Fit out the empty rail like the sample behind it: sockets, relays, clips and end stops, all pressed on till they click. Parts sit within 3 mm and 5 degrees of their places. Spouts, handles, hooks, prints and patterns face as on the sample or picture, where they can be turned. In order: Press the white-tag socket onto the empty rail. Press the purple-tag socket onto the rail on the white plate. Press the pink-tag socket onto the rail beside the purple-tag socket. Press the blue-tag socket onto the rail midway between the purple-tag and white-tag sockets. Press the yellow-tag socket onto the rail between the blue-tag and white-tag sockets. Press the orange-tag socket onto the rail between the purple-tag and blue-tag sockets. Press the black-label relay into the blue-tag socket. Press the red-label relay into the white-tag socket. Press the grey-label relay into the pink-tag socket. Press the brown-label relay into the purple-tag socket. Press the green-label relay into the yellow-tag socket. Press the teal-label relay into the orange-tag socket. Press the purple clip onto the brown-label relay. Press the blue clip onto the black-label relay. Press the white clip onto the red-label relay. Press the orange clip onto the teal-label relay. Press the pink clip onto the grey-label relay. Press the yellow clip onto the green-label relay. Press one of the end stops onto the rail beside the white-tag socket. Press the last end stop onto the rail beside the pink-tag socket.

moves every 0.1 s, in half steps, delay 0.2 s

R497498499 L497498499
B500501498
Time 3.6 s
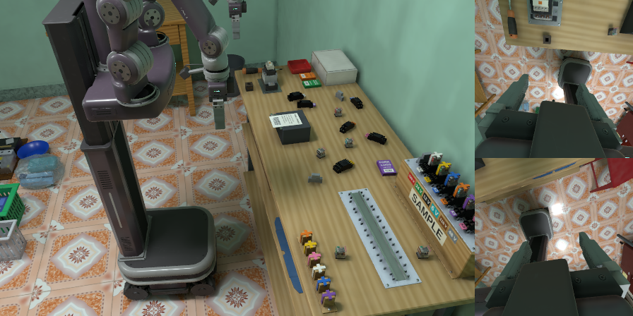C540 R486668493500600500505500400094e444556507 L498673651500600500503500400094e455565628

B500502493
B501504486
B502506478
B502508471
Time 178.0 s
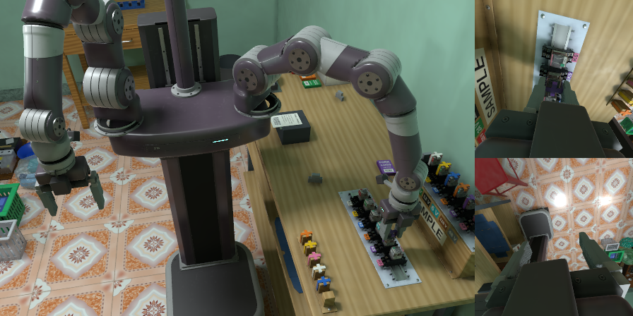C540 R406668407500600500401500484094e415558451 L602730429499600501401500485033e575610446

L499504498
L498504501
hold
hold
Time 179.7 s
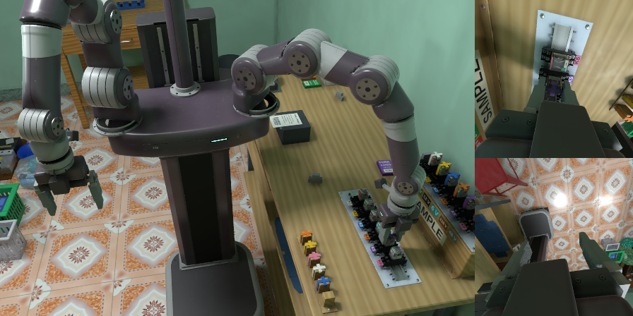C540 R406668407500600500401500484094e415558451 L602733429500600500401500485033e576614446

L498494501
hold
hold
L498496501500500500510
hold
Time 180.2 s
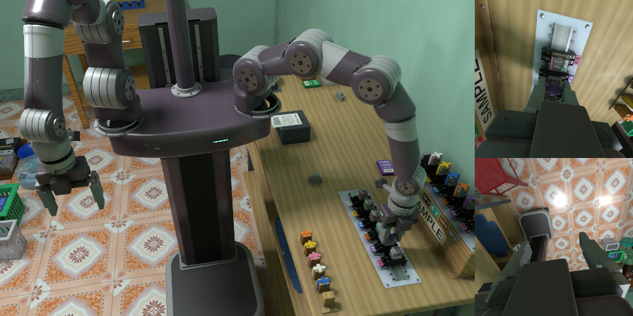C540 R406667407500600500401500484094e415558451 L602733429500600500401500485033e575613446

L496498502
hold
hold
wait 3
L499484503
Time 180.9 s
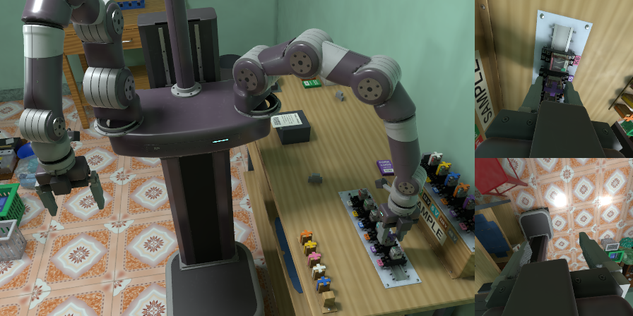C540 R406667407500600500401500484094e415558451 L602733428500600501401500485043e575613446

L498468501
L493454499
L484452494
L461462479
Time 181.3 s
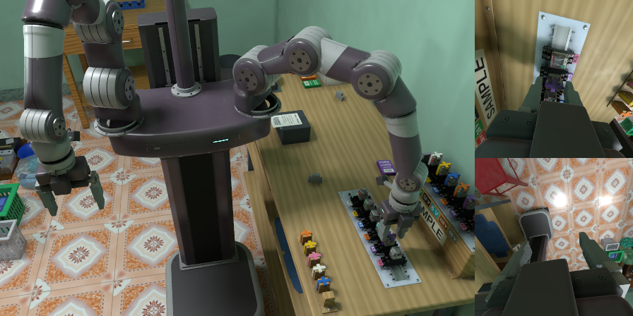C540 R406667407500600500401500484094e415558451 L602730428500600501401500485043e575610446

L434476463500500500509
L412490449
L399500442
L396504439498500501500
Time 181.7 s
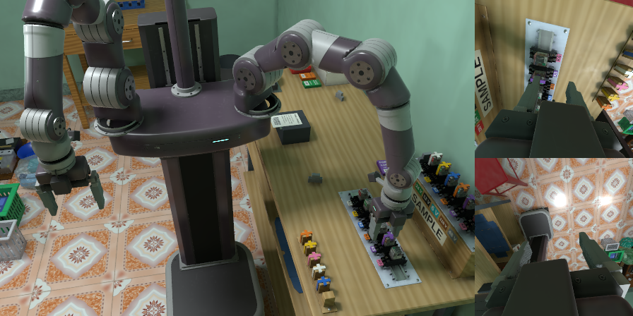C540 R406667407500600500401500484094e415558451 L592722423500600501401500485052e569602443

L396506439498502501500
L396506439
L397508442
L412512449
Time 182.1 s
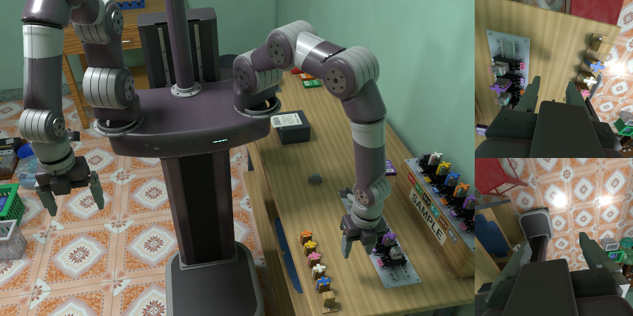C540 R406668407500600500401500484094e415558451 L570723409501600501401501486052e556600432

L429516458
L454522473
L479526488
L494518496498500501500
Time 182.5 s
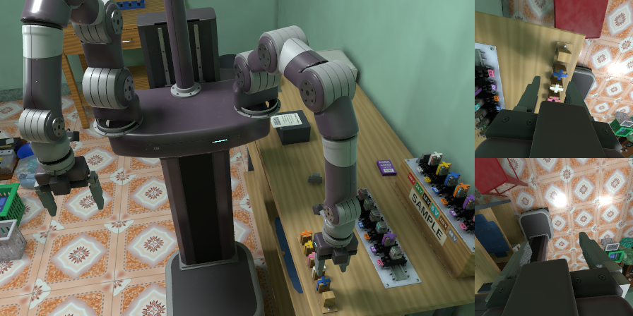C540 R406668407500600500401500484094e415558451 L554726400501600501401501486052e543602423

hold
hold
hold
L499516503
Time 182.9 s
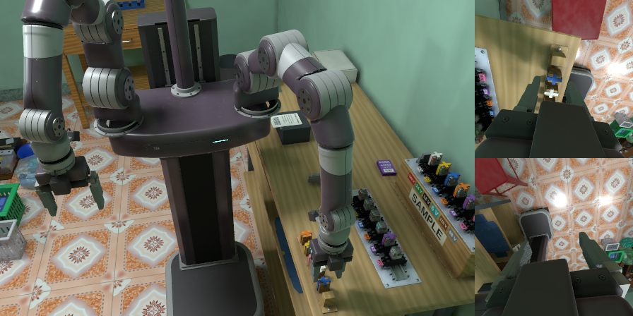C540 R406668407500600500401500484094e415558451 L552729398500600500401500486052e542606421

L497534504
L498538501
L500532500
L499522503
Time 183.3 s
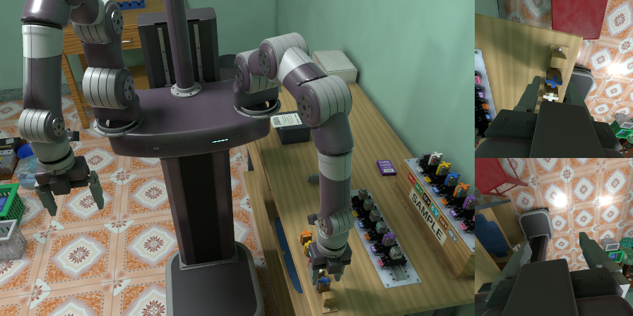C540 R406668407500600500401500484094e415558451 L551734399500600500401500486052e542609420

L499514503
L498508501
L500504500
hold
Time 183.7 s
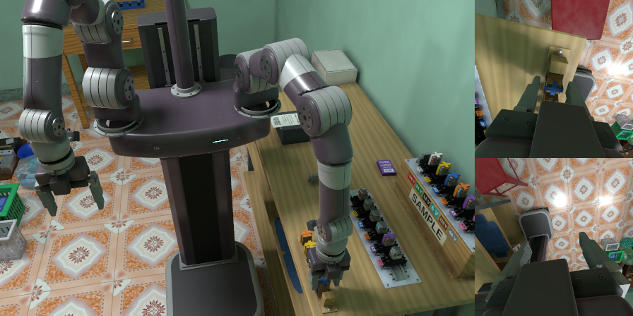C540 R406668407500600500401500484094e415558451 L551739399500600500401500486052e542614419

hold
L499498503500500500460
L499498503500500500460
L499498503500500500460
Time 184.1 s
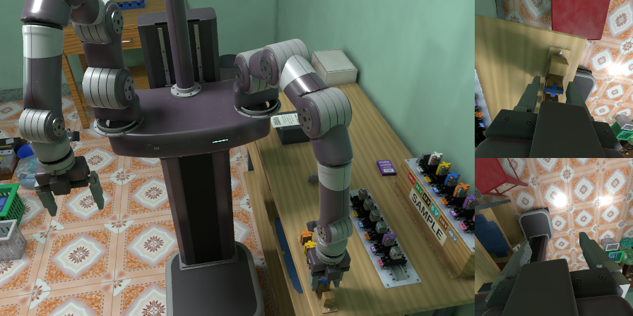C540 R406668407500600500401500484094e415558451 L551740398500600500401500486052e543615419

L499498503500500500490
L498498501500500500490
L500500500500500500490
hold
hold
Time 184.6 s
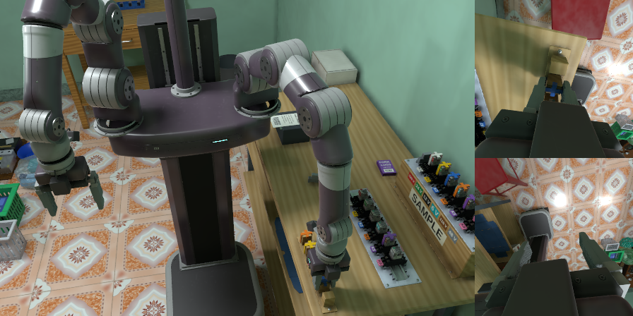C540 R406668407500600500401500484094e415558451 L551740399500600500401500486033e542615419

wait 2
L499484503
L499466503
L499444503
L500430504
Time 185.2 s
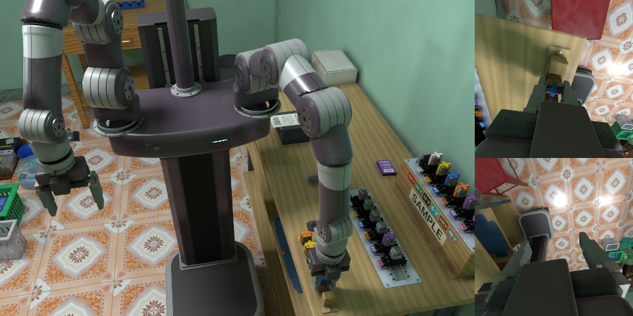C540 R406668407500600500401500484094e415558451 L551739398500600500401500486033e542614419

L503430507
L509442514
L530456535
L552470559
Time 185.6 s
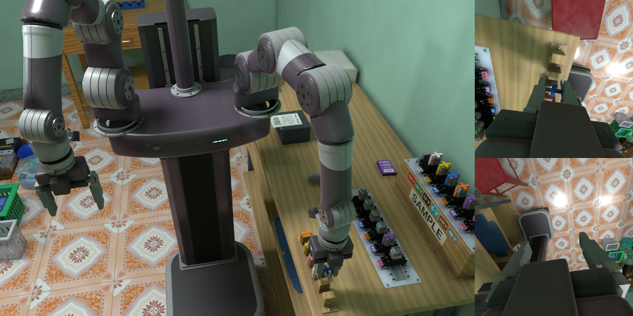C540 R406668407500600500401500484094e415558451 L551725399500600500401500486033e542602422

L568482578
L575490588
L578494589
L579496591
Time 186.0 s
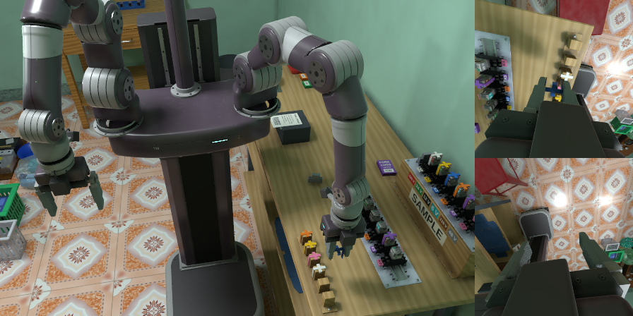C540 R406668407500600500401500484094e415558451 L561719410500600500401500486033e549595430

L579494591
L579494591
L577494592
L576496590
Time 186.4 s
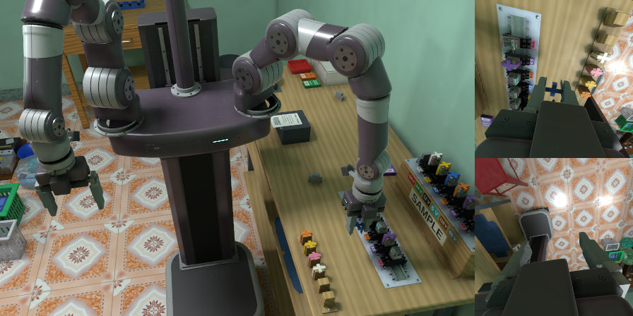C540 R406668407500600500401500484094e415558451 L578717428499600500401499486033e562593443

L566502579
L554508563
L532518540
L516524519
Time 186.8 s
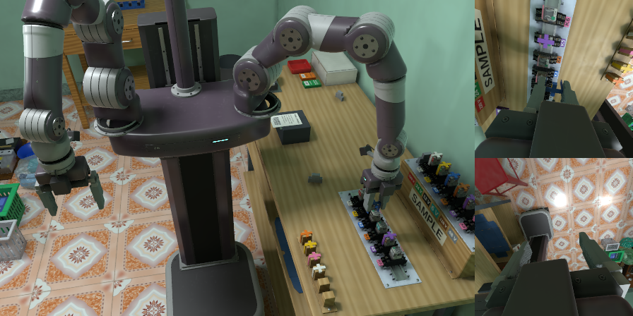C540 R406668407500600500401500484094e415558451 L593717444499600499401499486033e572594457

L505518506
hold
hold
hold
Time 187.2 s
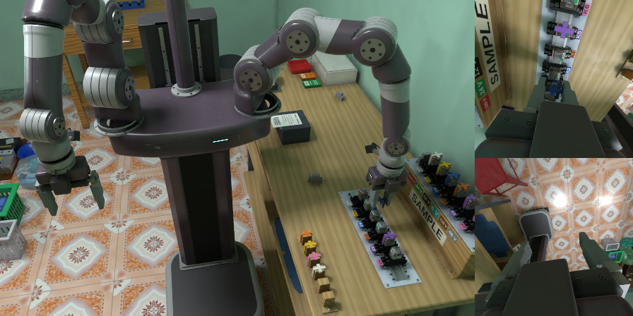C540 R406667407500600500401500484094e415558451 L599721451500600500401500486033e576598461

L496504502
L495512503498498501500
L496518502
L498518501
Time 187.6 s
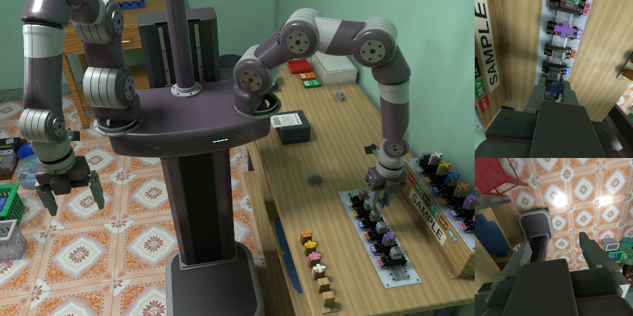C540 R406667407500600500401500484094e415558451 L599722452500600500401500486033e576598461

L498522501
L497526499
L498526501
L498522501
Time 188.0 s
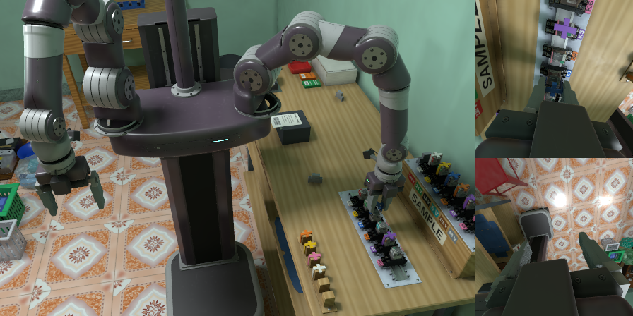C540 R406667407500600500401500484094e415558451 L599727452499600500401499485033e578602461

L499516498
L500510496
L499506498
L498504501
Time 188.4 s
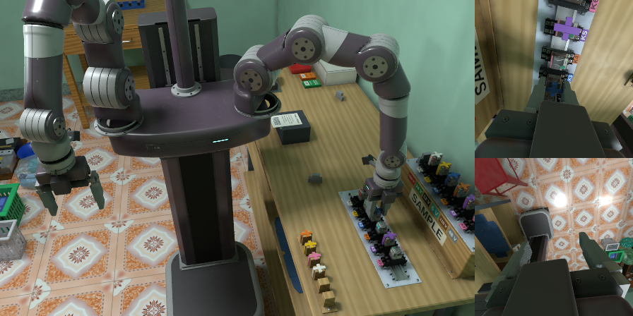C540 R406667407500600500401500484094e415558451 L599732451500600500401499485033e579607460

hold
hold
L498504501
L498508501
L498514501
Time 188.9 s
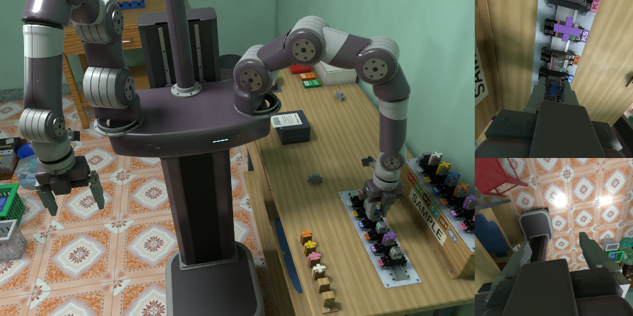C540 R406667407500600500401500484094e415558451 L599733451500600500401500485033e579608460

L498518501
L498524501
L498528501
hold
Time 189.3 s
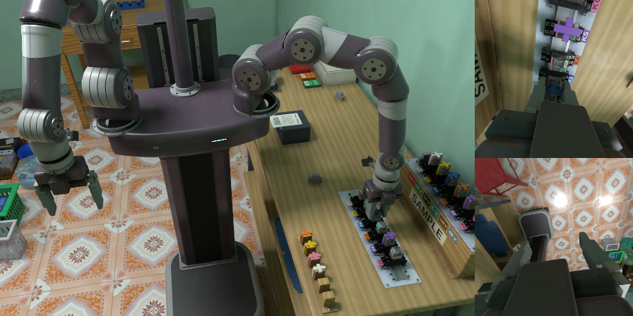C540 R405668407500600500401500484094e415558451 L599733451500600499401500485033e579609460

hold
L496516500
L496506500
L496500502
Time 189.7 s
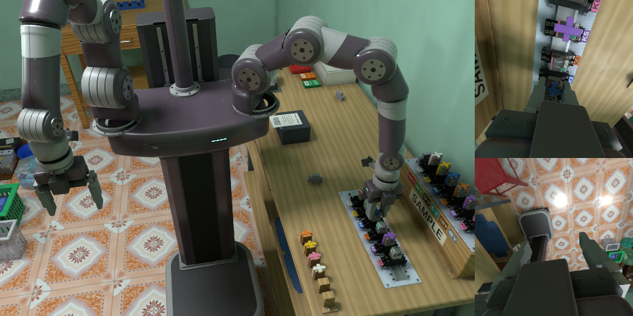C540 R405668407500600500401500484094e415558451 L599733451500600499401500485033e579609460

L496496502
L496494500
hold
hold
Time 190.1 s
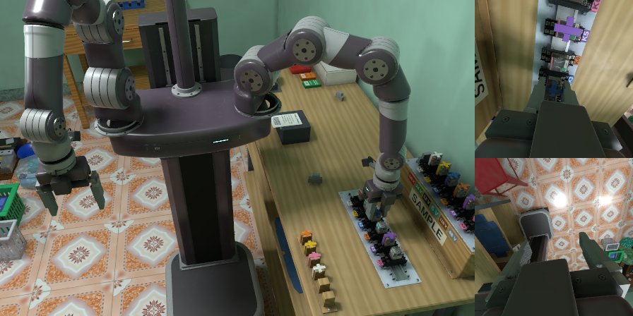C540 R407667407500600500401500484094e415558451 L599733451500600500401500485033e579609460

L498496501498500501510
hold
hold
L498498501
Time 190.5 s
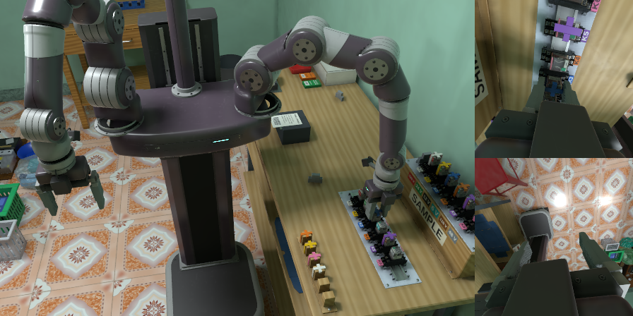C540 R406667407500600500401500484094e415558451 L599733451500600499401500485043e579609460

hold
hold
hold
hold
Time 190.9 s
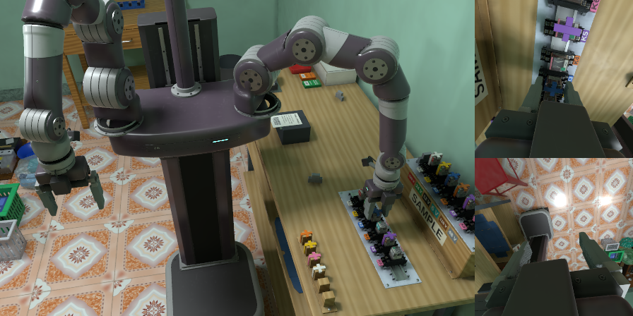C540 R406667407500600500401500484094e415558451 L599733451500600499401499485043e579608460

L498484501
L496468502
L496454500
L491450495
L475458481502500499500
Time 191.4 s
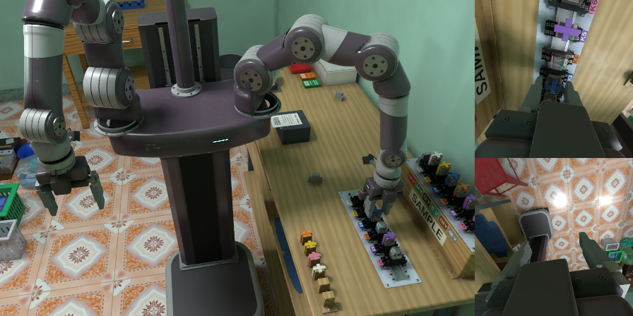C540 R406667407500600500401500484094e415558451 L599730451500600499401500485043e578606460

L456472463502500499509
L435488442
Re500502500 L420498429e462490434
L413504424
